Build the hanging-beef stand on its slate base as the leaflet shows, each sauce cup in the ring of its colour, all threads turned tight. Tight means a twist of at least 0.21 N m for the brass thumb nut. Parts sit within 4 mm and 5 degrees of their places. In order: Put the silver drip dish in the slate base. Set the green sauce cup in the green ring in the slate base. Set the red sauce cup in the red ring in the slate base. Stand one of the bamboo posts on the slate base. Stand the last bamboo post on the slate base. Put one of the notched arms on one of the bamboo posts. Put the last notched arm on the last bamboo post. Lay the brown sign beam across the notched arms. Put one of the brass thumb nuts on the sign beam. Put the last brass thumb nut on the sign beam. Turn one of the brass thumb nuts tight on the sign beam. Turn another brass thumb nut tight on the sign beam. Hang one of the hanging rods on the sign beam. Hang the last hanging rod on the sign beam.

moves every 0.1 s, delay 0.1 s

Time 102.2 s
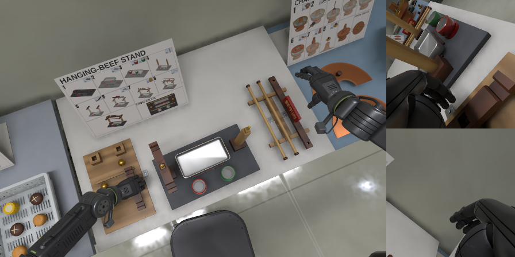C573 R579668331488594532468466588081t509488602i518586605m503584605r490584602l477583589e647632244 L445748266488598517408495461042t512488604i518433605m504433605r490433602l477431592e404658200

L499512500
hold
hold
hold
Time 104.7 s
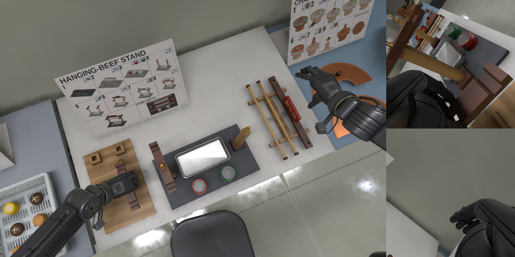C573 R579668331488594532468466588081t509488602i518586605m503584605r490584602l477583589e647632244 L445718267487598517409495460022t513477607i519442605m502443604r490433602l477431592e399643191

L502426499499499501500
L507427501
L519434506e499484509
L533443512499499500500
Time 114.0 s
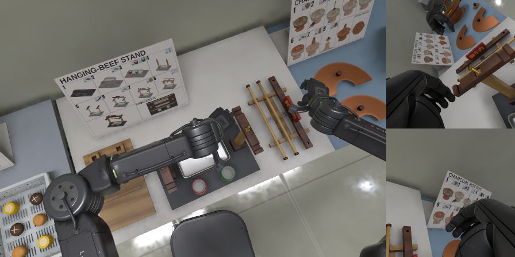C573 R590696338498598518534484593044t513512604i518568605m503568605r490569602l477571591e638639259 L514681305488598515426501432046t507489604i518431605m503431605r490433602l477431592e432642249

R512533508494525502500 L430491488505481495500
R512534508494524502500 L430491488505481495500
R512533508494524502500 L430491487505481495500e457497451
R513533508494524502500 L430491487505481494500e459495447
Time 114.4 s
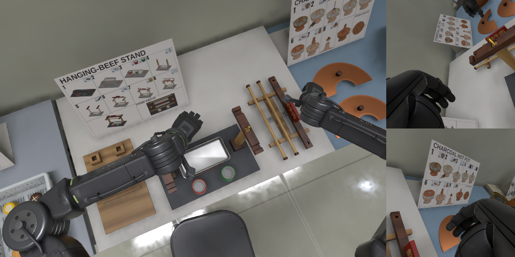C573 R594706341499599512556490582045t512511605i518569605m503569605r490569602l477571591e633643264 L495678302491598518440509420046t507489604i518431605m503431605r490433602l477431592e419642238

R513533508494524503500 L430491487505481494500
R513533508494524503500 L430492487505481494500
R512531508494523502500 L430491488504481494500
R511529507494521502500 L431491488505481495500
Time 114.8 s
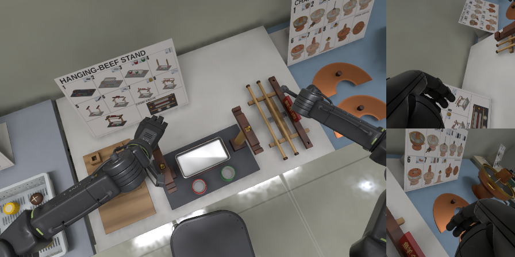C573 R599719344498600504578499562045t512510605i518569605m503569605r490569602l477571591e624649271 L470675297494597523462519409046t507489604i518431605m503431605r490433602l477431592e404640215

R509525506495518502500 L431491488505481495500
R508521505496515502500 L432491488505481495500
R507517504497513501500 L432490488505481494500
R506514502498510501500 L434491488505482495500
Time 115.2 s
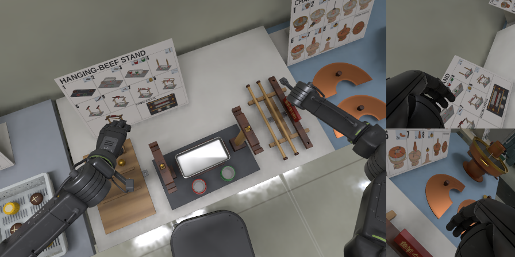C573 R602727346496600499589504545045t512510605i518569605m503569605r490569602l477571591e617654275 L447672294495596527483526405046t507489604i518431605m503431605r490433602l477431592e399638198

R504509501499507500500 L438491488505483495500
L443492489504484496500
L451493490503486496500
L458494492503488497500
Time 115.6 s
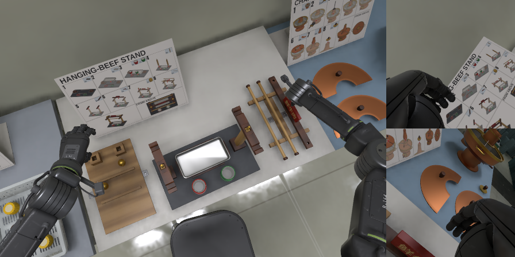C573 R603730347495600498592505538045t512510605i518569605m503569605r490569602l477571591e614655276 L428669290495595531503531405046t507489604i518431605m503431605r490433602l477431592e398635185

L466495494503490497500
L473496495502492498500
L482497496
hold
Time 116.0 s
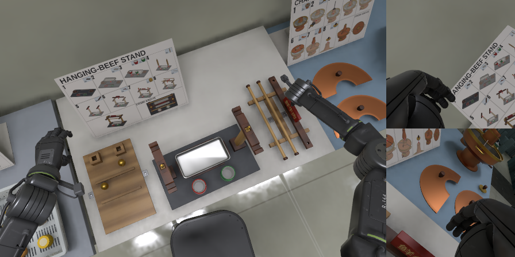C573 R603730347496600498593505538045t512510605i518569605m503569605r490569602l477571591e614656276 L416668288495594533514533407046t507489604i518431605m503431605r490433602l477431592e398633180

hold
hold
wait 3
L502499499
hold
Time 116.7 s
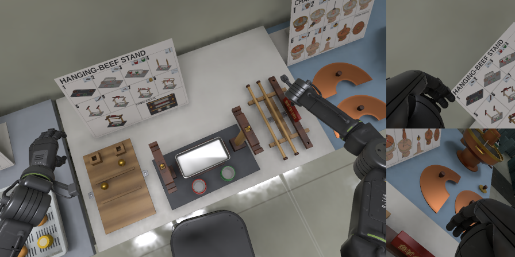C573 R603730347496600498592505538045t512510605i518569605m503569605r490569602l477571591e614656276 L415668288494594533515533407046t507489604i518431605m503431605r490433602l477431592e398633180

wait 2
L501499499
R500499499
hold
R500500499
R500508499
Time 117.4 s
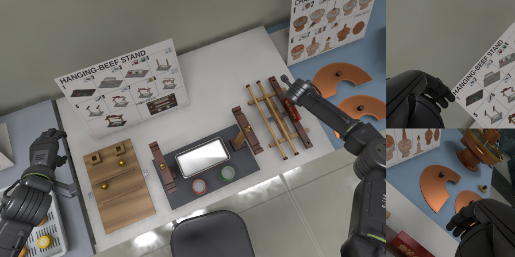C573 R603730347496600498592505538045t512510605i518569605m503569605r490569602l477571591e614656276 L415668288494594533515533407046t507489604i518431605m503431605r490433602l477431592e398633180

R500517499
R499527499500499500500
R498534499e481515503
R498537498e478517503
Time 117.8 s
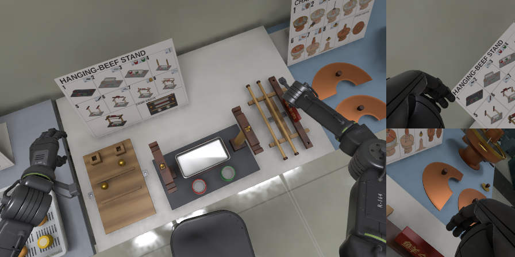C573 R602736347495600498592505538045t512510605i518569605m503569605r490569602l477571591e612658276 L415668288494594533515533407046t507489604i518431605m503431605r490433602l477431592e398633180

R498537498
R499533498
R499529498
R500522498
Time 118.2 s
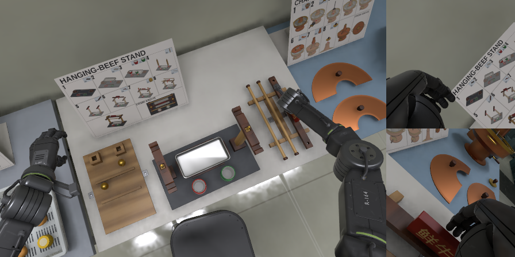C573 R602748347495600497592505538045t512510605i518569605m503569605r490569602l477571591e605664277 L415668288494594533515533407046t507489604i518431605m503431605r490433602l477431592e398633180

R500516498
R500509499
hold
hold
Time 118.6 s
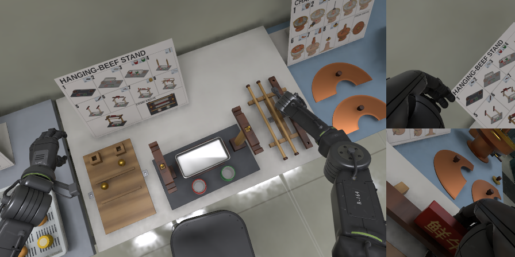C573 R601753347495600498592505538045t512510605i518569605m503569605r490569602l477571591e600668277 L415668288494594533515533407046t507489604i518431605m503431605r490433602l477431592e398633180

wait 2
Rt502513500i500489500m500490500
Rt503523499i502492501m500489500
R501500499500500501500t503524498i501486498m500487497
Rt502521497i500486497m500487496
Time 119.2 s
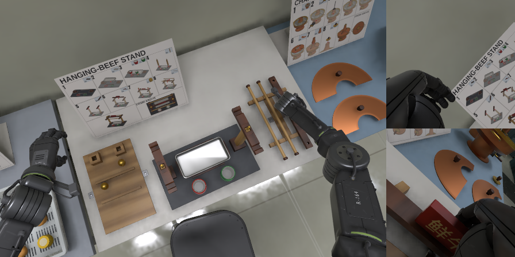C573 R601754347496600498592505539024t514524605i518561606m503560605r490569602l477571591e600668277 L415668288494594533515533407046t507489604i518431605m503431605r490433602l477431592e398633180

Rt503526493i499485496m500485494
Rt502530490i499485496m500485494
Ri499485495
R500500498t500531489m501486493
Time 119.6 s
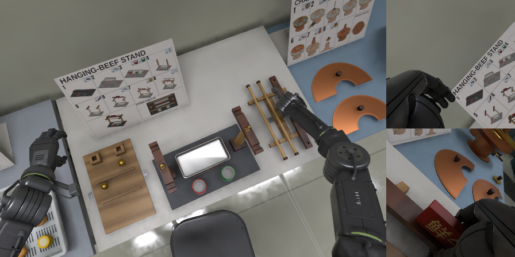C573 R601753347495600498592506539020t514525606i519558605m502558604r490569602l477571591e600668276 L415668288494594533515533407046t507489604i518431605m503431605r490433602l477431592e398633180

hold
hold
hold
R500493499
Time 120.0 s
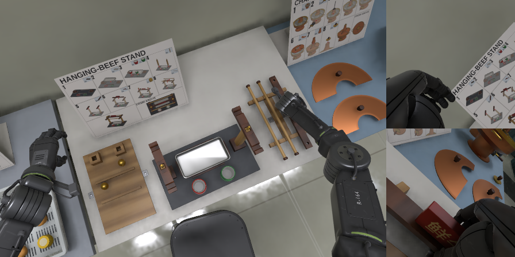C573 R601753347495600498592506539020t514525607i519558605m502557604r490569602l477571591e600668276 L415668288494594533515533407046t507489604i518431605m503431605r490433602l477431592e398633180

R500484498
R499470498
R497460497500499500500
R492452494500493500500e532472498
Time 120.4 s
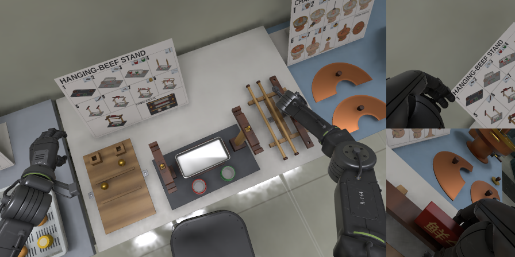C573 R601748347495600498592506539020t514525607i519558605m502557603r490569602l477571591e606664276 L415668288494594533515533407046t507489604i518431605m503431605r490433602l477431592e398633180

R486448491499487500500
R480442488499482500500
R476437486499479501500e531461495
R474433485499478501500e527454496
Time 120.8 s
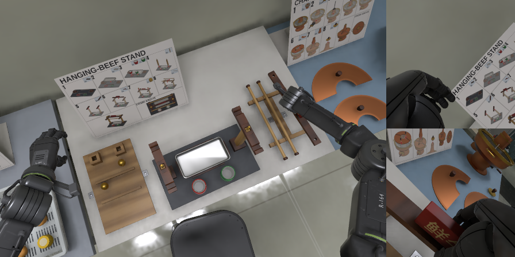C573 R596731344496600497586505551020t514525607i519558605m502557603r490569602l477571591e618653274 L415668288494594533515533407046t507489604i518431605m503431605r490433602l477431592e398633180

R473433483498477501500e522450497
R473433483498477501500e518447497
R473433483497477501500e513449497
R474433483497478501500e510449495 Le500501502
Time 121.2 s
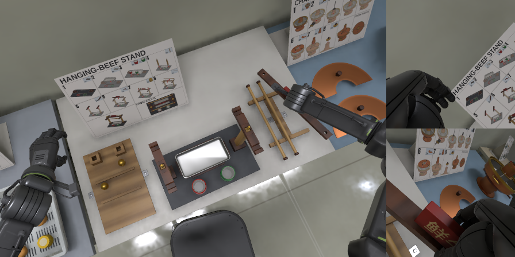C573 R588710340496600495570506571020t514525607i519558605m502557603r490569602l477571591e625637273 L415668288494594533515533407046t507489604i518431605m503431605r490433602l477431592e398633180

R473434482498478501500e508450493
R472438482498477500500e505453493
R469444480498476500500e502462494
R462452477498476500500e498471497
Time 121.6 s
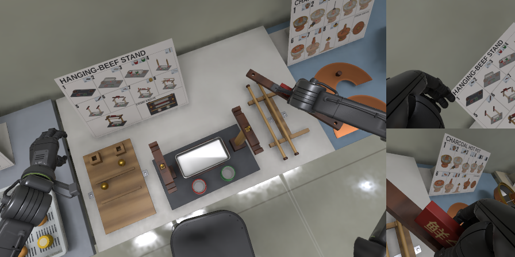C573 R580692335497600493553507585020t514525607i519558605m502557603r490569602l477571591e627625272 L415668288494594533515533407046t507489604i518431605m503431605r490433602l477431592e398633180

R454460473498476501500e493471500
R446471470498476501500e485474506
R441482467498477501500e480479511
R438491464498477500500e474485516
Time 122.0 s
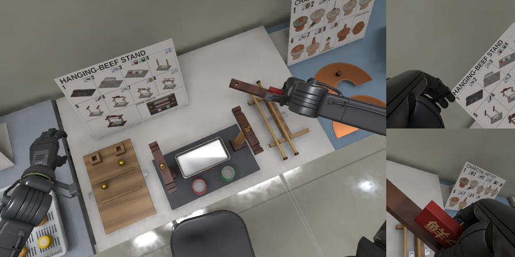C573 R564677326499600491526509596020t514525607i519558605m502557603r490569602l477571591e623614272 L415668288494594533515533407046t507489604i518431605m503431605r490433602l477431592e398633180

R437498463498477500500e471488518
R436504463498476501500
R437508463498476501500
R438513464498477501500
